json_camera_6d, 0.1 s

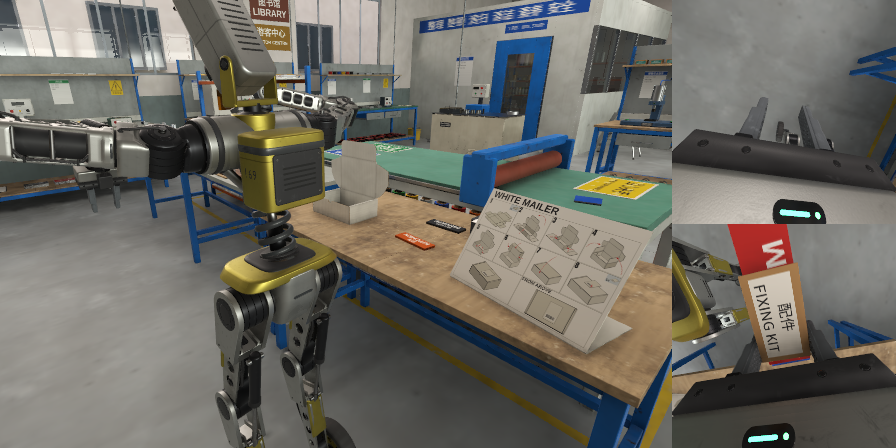R -263 -216 1240, -17 97 19, -65 -26 72, 55. L -633 -52 1044, -20 81 55, 74 -24 62, 44. Base. Camera 576, -1 -94 -35
{"right": {"position": [-0.263, -0.216, 1.240], "rotation": [-0.743, 0.001, -0.670, -0.647, -0.260, 0.717], "gripper": 0.055}, "left": {"position": [-0.633, -0.052, 1.044], "rotation": [-0.635, -0.536, 0.556, 0.745, -0.236, 0.624], "gripper": 0.044}, "base": [0.000, 0.000, 0.000]}

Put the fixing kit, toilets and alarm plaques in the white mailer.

{"right": {"position": [-0.263, -0.216, 1.241], "rotation": [-0.742, -0.003, -0.670, -0.647, -0.258, 0.718], "gripper": 0.045}, "left": {"position": [-0.634, -0.052, 1.046], "rotation": [-0.636, -0.534, 0.557, 0.745, -0.235, 0.624], "gripper": 0.044}, "base": [0.043, -0.001, -0.062]}
